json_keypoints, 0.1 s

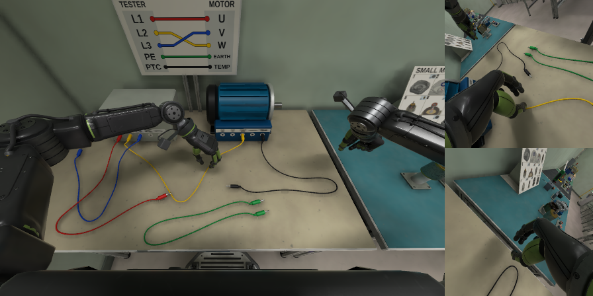R 456 -439 141, 7 3 -100, 30 -95 0, 21, tips 15 29 124, 24 65 125, 7 65 125, -10 40 66, -22 39 60. L 425 58 83, -6 4 -100, 21 98 2, 21, tips 15 -29 124, 24 -65 125, 6 -65 126, -10 -41 66, -21 -39 59. Base. Head 0 52. Camera 99 -2 586, 62 0 -79, 0 -100 0
{"right": {"points": [447.5, -441.8, 261.0, 449.5, -419.3, 141.4, 461.6, -458.3, 141.3], "thumb": [14.9, 29.0, 123.9], "index": [23.7, 64.9, 125.4], "middle": [6.5, 64.8, 125.4], "ring": [-9.8, 40.5, 65.8], "little": [-21.6, 38.7, 59.8]}, "left": {"points": [432.4, 53.3, 202.9, 429.1, 77.7, 83.6, 420.6, 37.6, 82.7], "thumb": [14.8, -29.0, 124.2], "index": [23.9, -64.7, 125.1], "middle": [6.0, -65.1, 125.5], "ring": [-9.8, -40.7, 66.2], "little": [-21.2, -38.5, 59.2]}, "base": [0.0, 0.0, 0.000], "head": [0.001, 0.901]}

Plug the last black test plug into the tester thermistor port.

{"right": {"points": [447.3, -441.9, 261.5, 449.3, -419.2, 141.9, 461.5, -458.3, 141.7], "thumb": [15.0, 28.9, 123.9], "index": [23.8, 65.4, 125.5], "middle": [6.5, 65.3, 125.6], "ring": [-9.9, 41.2, 65.1], "little": [-21.4, 38.6, 59.8]}, "left": {"points": [420.5, 27.7, 200.0, 423.4, 51.5, 80.7, 404.5, 14.8, 80.0], "thumb": [15.0, -29.0, 124.3], "index": [23.8, -65.4, 124.9], "middle": [5.9, -65.1, 125.3], "ring": [-9.8, -40.8, 66.1], "little": [-20.8, -38.6, 59.1]}, "base": [-0.1, -0.1, 0.000]}
